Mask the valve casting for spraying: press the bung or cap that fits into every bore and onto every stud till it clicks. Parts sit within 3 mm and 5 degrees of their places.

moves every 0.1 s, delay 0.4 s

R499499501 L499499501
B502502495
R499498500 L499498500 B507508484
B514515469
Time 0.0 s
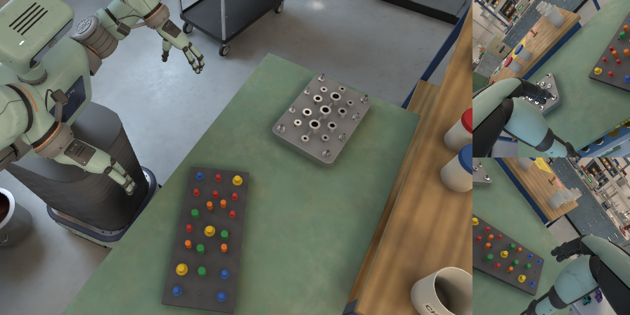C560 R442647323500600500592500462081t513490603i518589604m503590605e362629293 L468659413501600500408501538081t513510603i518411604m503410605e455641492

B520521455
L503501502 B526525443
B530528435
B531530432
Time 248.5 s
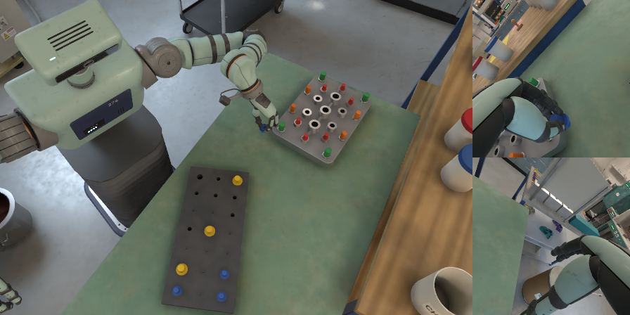C560 R409646279500600500550500414081t513490603i518589604m503590605e331638305 L527702397499600499410499544005t513469604i520452605m505451605e518691472

L542502529501487499500e497515498
L536503525501488499500t500490497e498513495
L521503516501493499500e499509495
hold
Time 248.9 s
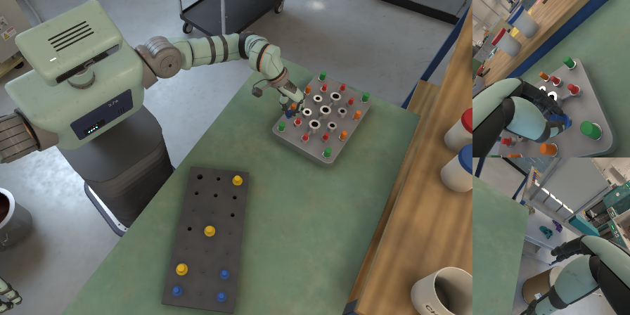C560 R409646279500600500550500414081t513490603i518589604m503590605e332638305 L547702410499600499403500524005t513469604i520452605m505451605e514698477

hold
L499499500
hold
Le500484510
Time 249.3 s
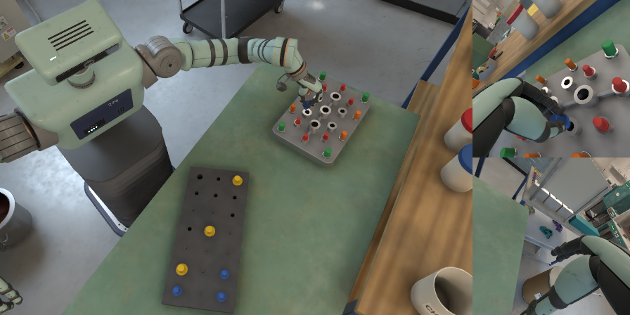C560 R409646279500600500550500414081t513490603i518589604m503590605e331638306 L560703418499600499401499511005t513469604i520452605m505451605e513702477

L499498501e498467521
L499497502e496460522
Le494458519
L499498501499499500500e494457513
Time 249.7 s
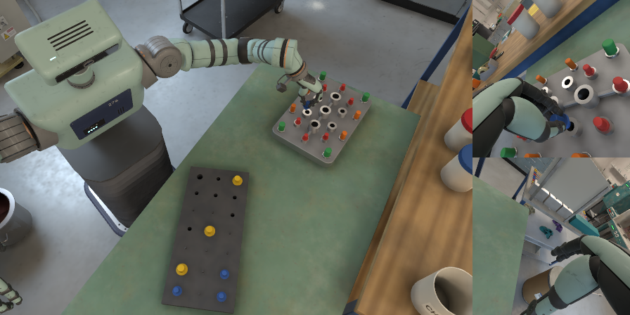C560 R409646278500600500550500414081t513490603i518589604m503590605e331638305 L560703418500600500401500511005t513469604i520452605m505451605e513703477

Re502499500 Le493460510
Le493465506
hold
hold
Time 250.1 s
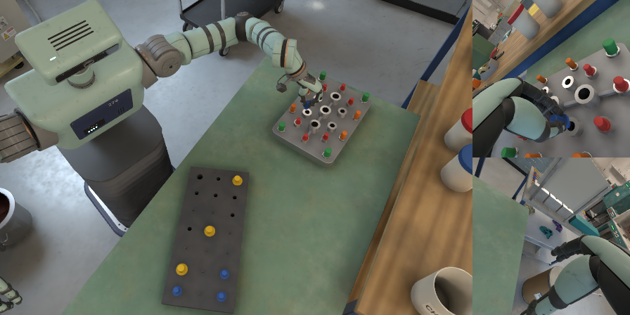C560 R409646279500600500550500414081t513490603i518589604m503590605e331638305 L560703418500600500401500511005t513469604i520452605m505451605e511686486

hold
hold
L500499502
L502501503e500496499
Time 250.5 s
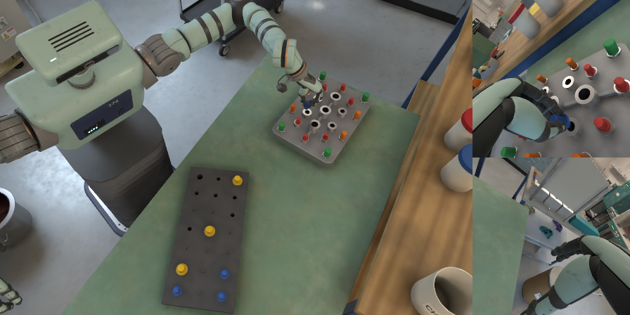C560 R409646278500600500550500414081t513490603i518589604m503590605e331638306 L560703418500600500400500510005t513469604i520452605m505451605e508673489

L504503504500499500500
L504503505501498500500t499489496m500506497
L503501504
hold
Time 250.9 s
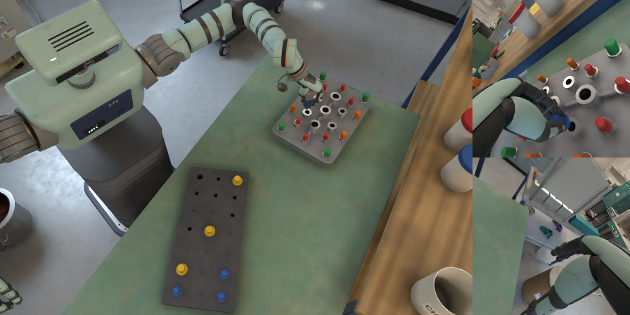C560 R409646278500600500550500414081t513490603i518589604m503590605e331638306 L561704418500600500401500510005t513469604i520452605m505451605e508673489

hold
L498498501
L498499501500500499500
L498504500501500498500
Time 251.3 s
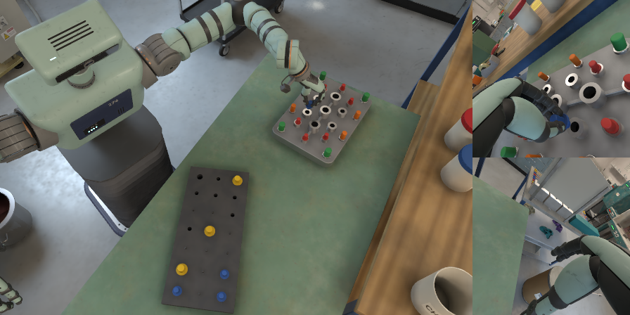C560 R409646279500600500550500414081t513490603i518589604m503590605e331638306 L563705420500600500400500508005t512469604i520452605m506451605e508673490

L497508500501500498500
L498508500
L498507500
L498507501
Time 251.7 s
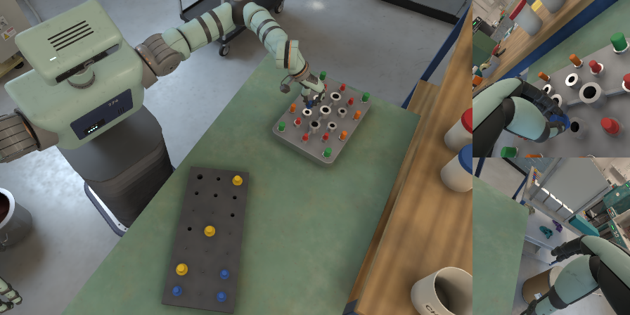C560 R409646279500600500550500414081t513490603i518589604m503590605e331638306 L563706420501600501400501508005t512469604i520452605m506451605e508673490

L499507501
L499507501500500500500
L499508501
L499509501t502490496i500505498m499507496
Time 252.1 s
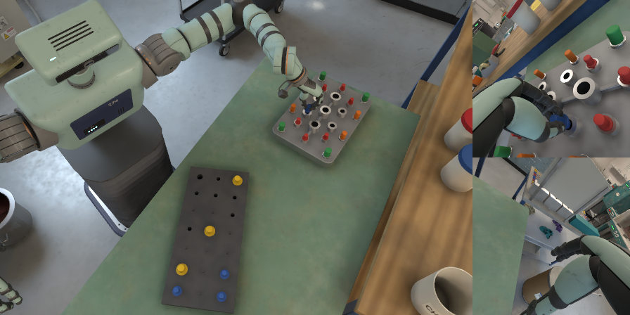C560 R409646278500600500550500414081t513490603i518589604m503590605e331638306 L562709419502600501400502508005t512469604i520452605m506451605e508674490

L499511501
L499511502
L499509502t503488496m500505498
hold
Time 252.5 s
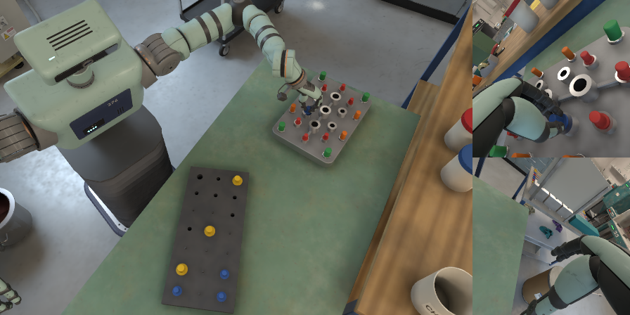C560 R408646279500600500550500414081t513490603i518589604m503590605e331638306 L562712419503600502400503508005t511469604i520453605m506450605e508674490

hold
hold
L499504502t501494498i499502499m500503499
L499500502t500499500i500500501m500501500
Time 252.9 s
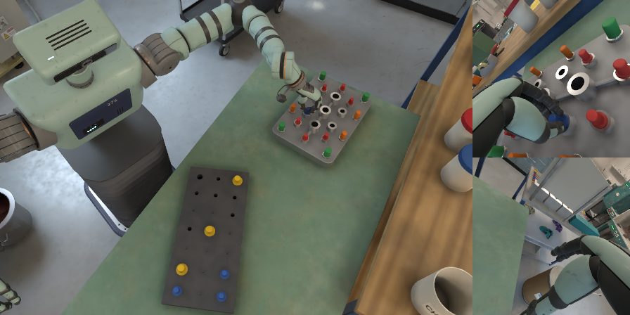C560 R408646278500600500550500414081t513490603i518589604m503590605e331638306 L562714419503600501400503508005t512469603i521453604m505450604e508675490

L500498501t500501500i500499500m500499500
L499495502t500502500i500498500m500498500
L498488502t500502500i500497500m500497500
L497480498t500502500i500497500m500497500
L490480483500503500500t500503500i500497500
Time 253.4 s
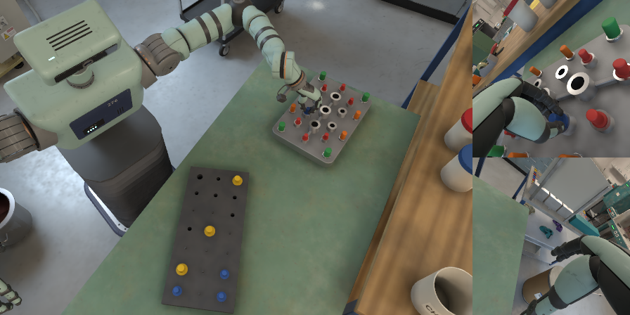C560 R409646278500600500550500414081t513490603i518589604m503590605e332638306 L562713419503600501400502508005t512469604i521453604m506450604e508675490

L483483470500506500500t501503500i500496500
L487490479t501504500e502472486
L494496494500502500500i499497501m500499501e503499495
L498498501e505516499
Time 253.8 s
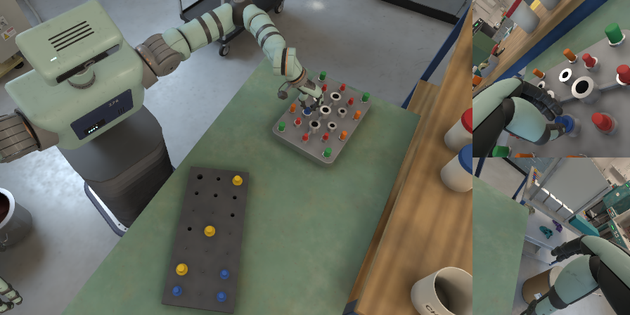C560 R409646279500600500550500414081t513490603i518589604m503590605e331638306 L562709419502600502400502508011t512472604i521450605m506447604e508673490

L499499502t500501501m500499501e506524500
Lm500499500e507528498
L493499490500502500500t501499500i500502500m500501500e509519491
L482499470500507500500t501493499i500504499m500504499e514508479
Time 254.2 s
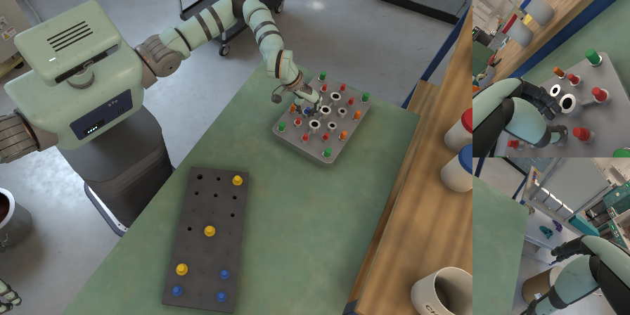C560 R408646278500600500550500414081t513490603i518589604m503590605e331638306 L557705410502600502401502514017t512476604i521446605m506446604e509664485

L475499457500510501500t500499500i500501500m500501500e518514468
L473499453500510501500e520524460
L473498452499511500500
L473499452499511500500t500501500
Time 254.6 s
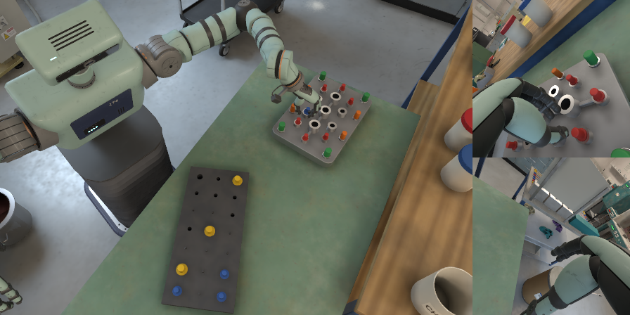C560 R409646279500600500550500414081t513490603i518589604m503590605e331638306 L557705408502600501401502516019t512477605i520445606m506445605e512674483

L473499453499511500500
L473499452499511500500
L474499452499511501500e504516451
L474499453499511501500e500516451
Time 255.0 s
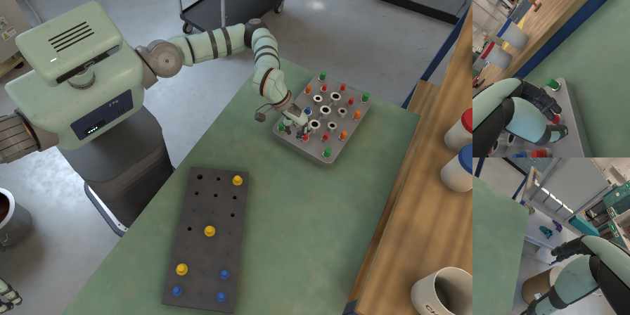C560 R409646278500600500550500414081t513490603i518589604m503590605e331638306 L546705388502600502405501530016t513475604i520446605m506446605e520681468

L474499454499511500500e497513452
L474500454499510500500e494512453
L474500454499510501500e490511453
L474500454499511501500
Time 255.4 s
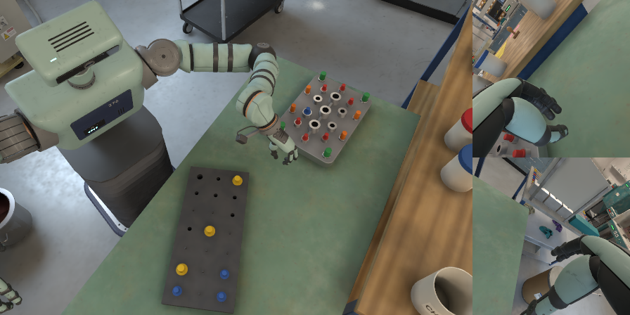C560 R409646278500600500550500414081t513490603i518589604m503590605e331638306 L535706367502600502411501546016t513475604i520446605m506446605e524687447

L474500454499511500500
L474500454498510500500
L475500454498510501500e477511457
L475500454499511501500e474509458
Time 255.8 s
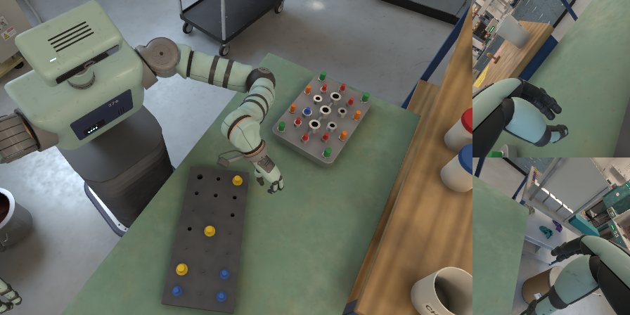C560 R409646278500600500550500414081t513490603i518589604m503590605e331638306 L523706345501600502420500559016t513475604i520446605m506446605e522691425

L475501454499511501500
L476500454498510500500
L477503457498510500500
L479507461498509500500
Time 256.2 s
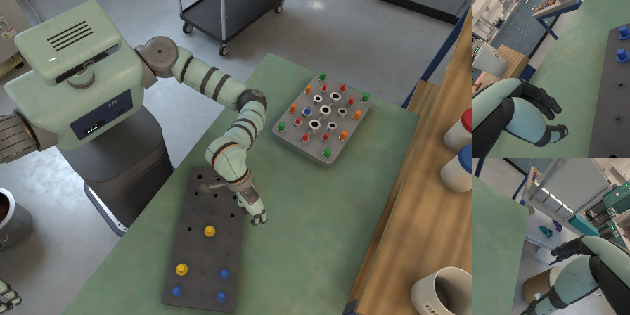C560 R408646278500600500550500414081t513490603i518589604m503590605e331638306 L512706324501600501430500572017t513475604i520446605m506446605e514693406

L485511471498507500500
L492513485498505501500
L498511495
L501505500
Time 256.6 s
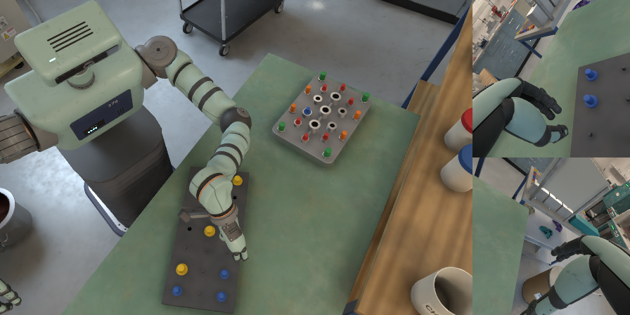C560 R408646278500600500550500414081t513490603i518589604m503590605e331638306 L501707303501600501443499582017t513475604i520446606m506446605e502691389

hold
hold
hold
hold
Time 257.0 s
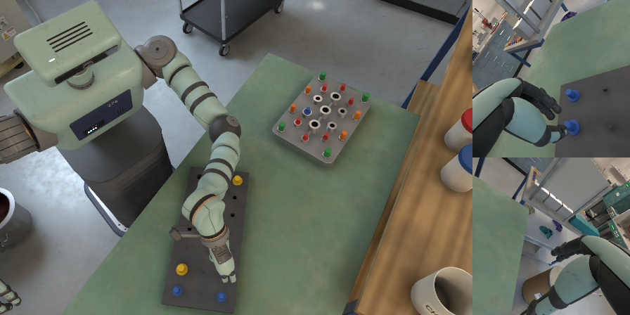C560 R408646278500600500550500414081t513490603i518589604m503590605e331638306 L496712293500600500450500586017t513475604i520446606m506446605e496692384

hold
L501498502
hold
hold
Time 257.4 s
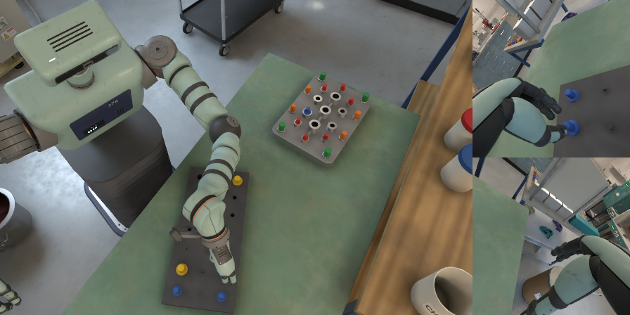C560 R408646278500600500550500414081t513490603i518589604m503590605e331638306 L496713293500600500449500586017t513475604i520446606m506446605e496692384

L501505502
L501511502
L500513502
L500512502t500498500i500503500m500502500
L500508502t500496500i500506500m500505500
L499504502t500496500
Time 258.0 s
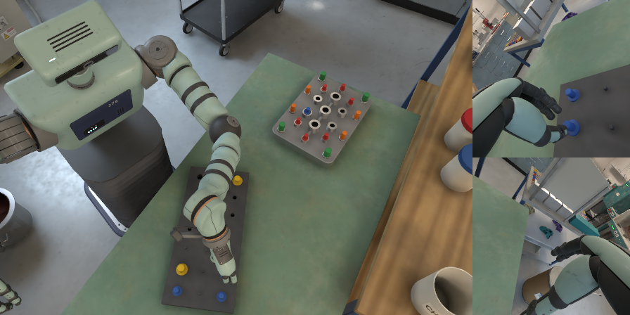C560 R408646278500600500550500414081t513490603i518589604m503590605e331638306 L497714293500600500449500586017t513475604i520446606m506446605e496693384

L499501502t500496500i500506500m500505500
L500500502t500496500i500506500m500505500
Lt500499500i500502499m500501500
Lt501494498i499503498m500502499
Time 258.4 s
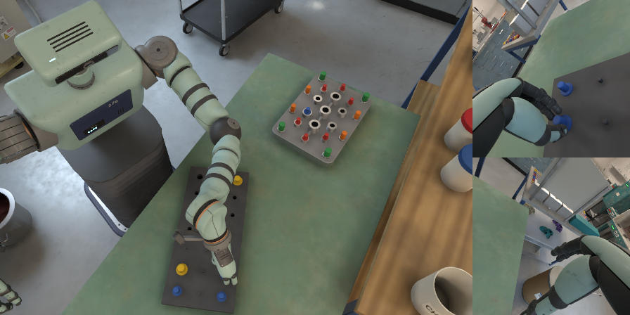C560 R408646278500600500550500414081t513490603i518589604m503590605e331638306 L497719293500600500449500586013t513474604i520448606m506447605e496696385

Lt501489496i499504497m499504497
Lt501486495i498506498m499505497
L500497502
L500489502i498507498m500506498
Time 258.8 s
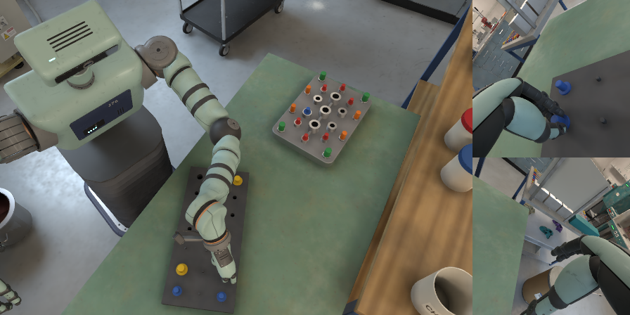C560 R408646278500600500550500414081t513490603i518589604m503590605e331638306 L497720294500600500449500586007t513472605i520453606m506452606e496696385

L501478503
L505465508500497500500
L511458516500493500500
L520466528500491500500
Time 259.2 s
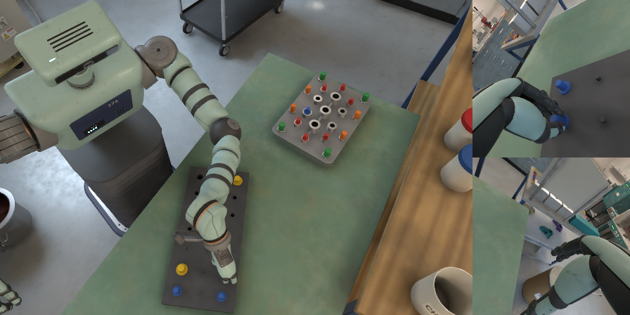C560 R408646278500600500550500414081t513490603i518589604m503590605e331638306 L497720294500600500449500586005t513470604i520453606m505452605e496696385

L528478539500491500500
L533489544501491500500
L534496546501490500500
L534498546501490500500
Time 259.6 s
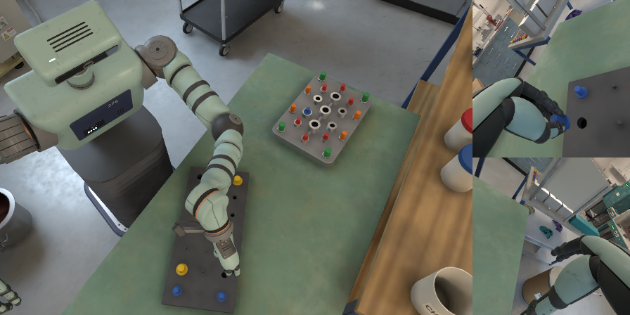C560 R408646278500600500550500414081t513490603i518589604m503590605e331638306 L499707297500600500445500584005t512470604i519453606m505452605e498691386

L534498546501490500500
L533499546501490500500
L533499546501490501500
L534499546501490501500
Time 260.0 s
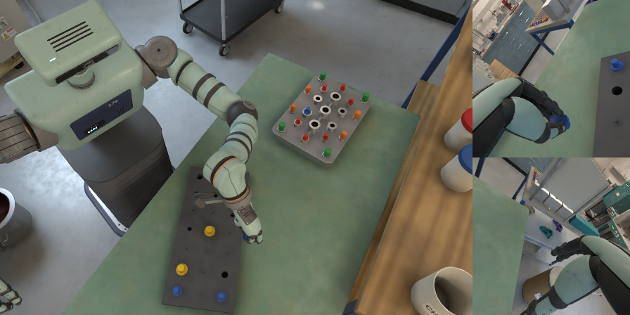C560 R409646278500600500550500414081t513490603i518589604m503590605e331638306 L511701312500600499435501576005t512470604i519453606m505452605e509692398

L534499546501490500500
L534499546501490500500
L534499546501490500500
L534499545500490500500
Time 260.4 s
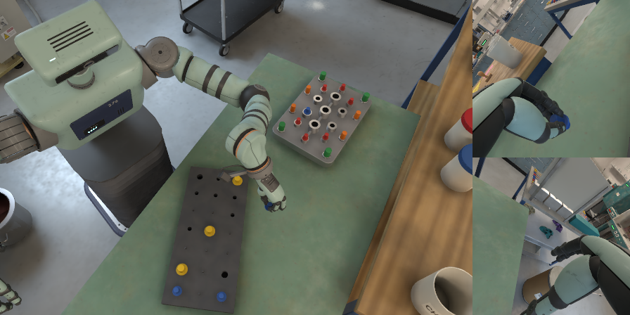C560 R408646278500600500550500414081t513490603i518589604m503590605e331638306 L527701335500600499423501564005t512470604i519453606m505452605e518693415

L533498545500490500500
L533498545501490500500e501498532
L533499545501490500500e499499530
L533499545501490500500e498497528
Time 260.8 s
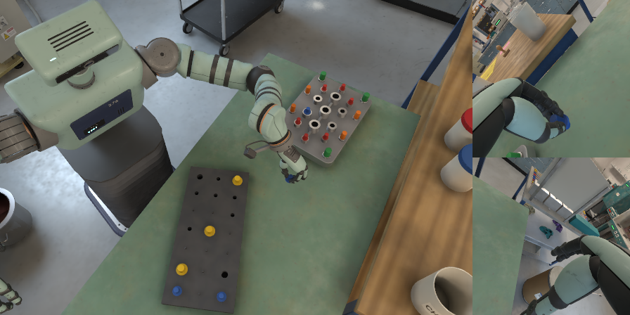C560 R409646278500600500550500414081t513490603i518589604m503590605e331638306 L542701355500600500414500552005t512470604i519453606m505452605e523692434

L533498546501490499500e496497528
L532498545500490499500
L532499544500490500500
L530502541500491500500
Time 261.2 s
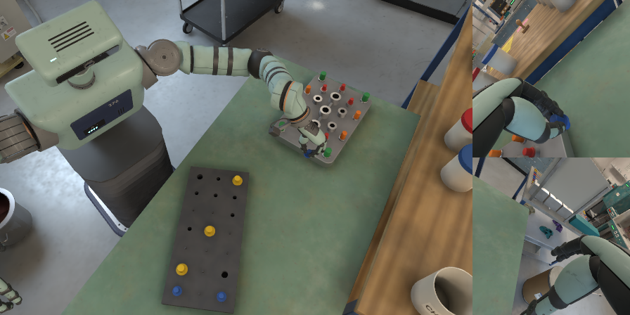C560 R409646278500600500550500414081t513490603i518589604m503590605e331638306 L557701374500600500408500538005t512470604i519453606m505452605e523690450

L527504537501492499500
L518507526501494499500
L509508515500496500500
L503505506500498500500
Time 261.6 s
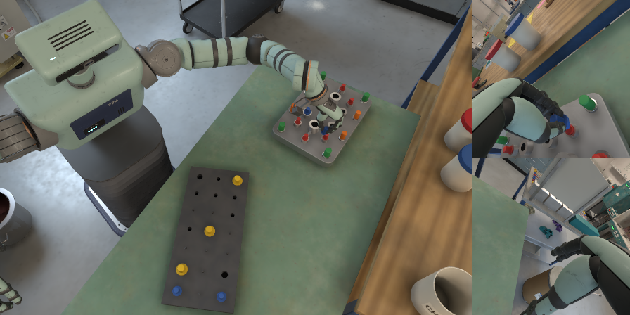C560 R409646279500600500550500414081t513490603i518589604m503590605e331638306 L572701394500600499403500524005t512470604i519453606m505452605e521688463

L500501502
hold
hold
hold
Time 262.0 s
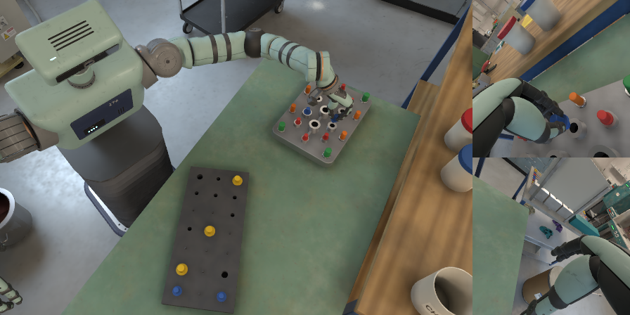C560 R409646279500600500550500414081t513490603i518589604m503590605e331638306 L581705406500600500401500515005t512470604i519453606m505452605e519688469

hold
L498498500
L497498499
hold
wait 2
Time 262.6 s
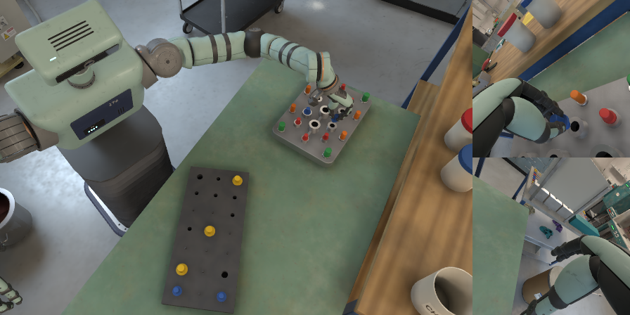C560 R409646279500600500550500414081t513490603i518589604m503590605e331638306 L581705407500600500401500514005t512470604i519453606m505452605e519688469

L499498500i499507497m499507496
Le500486503
Le498472509
Le497470508
Le498473503
L499497501e498475501
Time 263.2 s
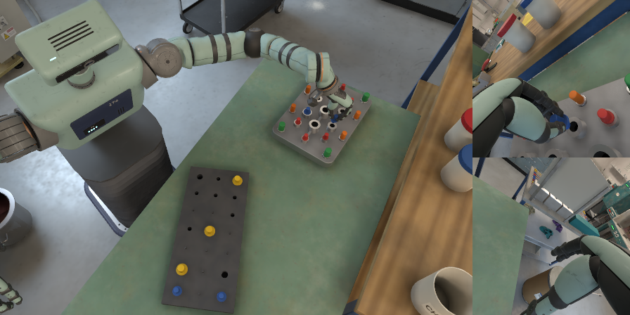C560 R409646279500600500550500414081t513490603i518589604m503590605e331638306 L581705406500600500401500514005t512470604i520453606m505452605e519688469

Le498481501
Re502499500 Le498486499
L499498501
hold
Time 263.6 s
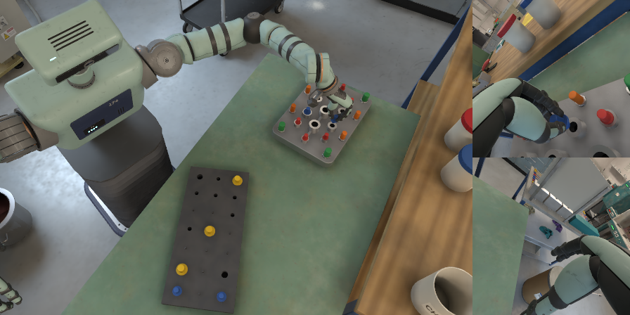C560 R409646279500600500550500414081t513490603i518589604m503590605e331638306 L581705406500600500401500514005t512470604i520453605m505452604e518675472

hold
L499498501
hold
L499500501500500499500
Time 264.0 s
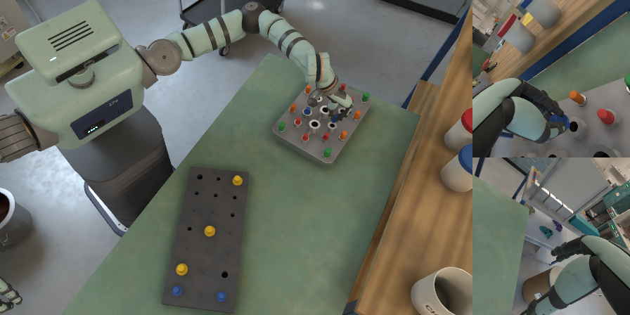C560 R409646279500600500550500414081t513490603i518589604m503590605e331638306 L581705406500600500401500514005t512470604i520453605m505452604e517668473

L499505500
L499508500500500499500
L499509500
L499508500
L499506501
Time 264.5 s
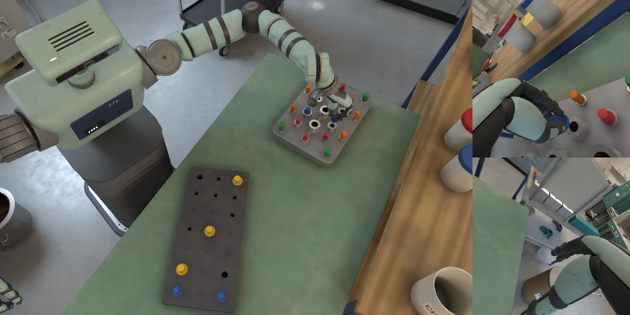C560 R409646279500600500550500414081t513490603i518589604m503590605e331638306 L581706406501600500401501515005t512470604i520453605m505452604e517668473

L499506501
L499507501
L499509501
L499510501
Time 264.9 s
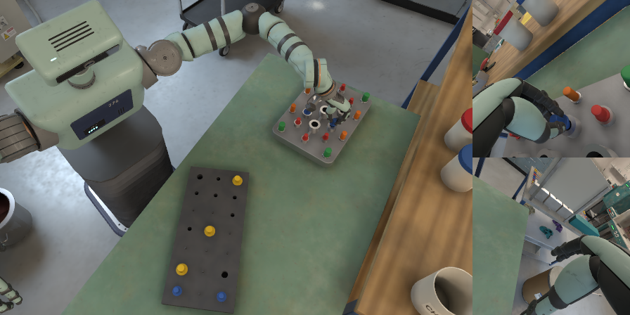C560 R409646278500600500550500414081t513490603i518589604m503590605e331638306 L581710406501600500401501515005t512470604i520453605m505452604e517669473

L499511501
L499511501
L499509501
Lm500505498
